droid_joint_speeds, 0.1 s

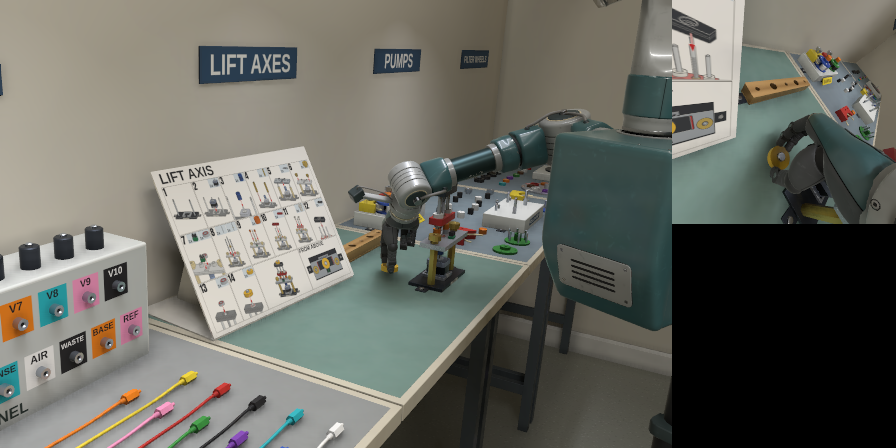R joints 92 25 -110 90 -125 80 -72, 622 -78 35, -1 0 -100, 82 -57 -1, 31, tips 15 23 124, 24 68 126, 6 68 125, -10 41 57, -21 40 52. Torso joints 689. Base. Camera -406 837 504, 77 -57 -27, -58 -81 5

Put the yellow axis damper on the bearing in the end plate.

[0.37, 0.08, 0.20, 0.11, 0.33, 0.27, -0.25, 0.84, 0.000, 0.000, 0.000, -0.001, 0.011, 0.001, 0.001, 0.010, 0.003, 0.000, 0.000, 0.000, -0.006, 0.011, -0.012, 0.000, 0.000, 0.000, 0.00]
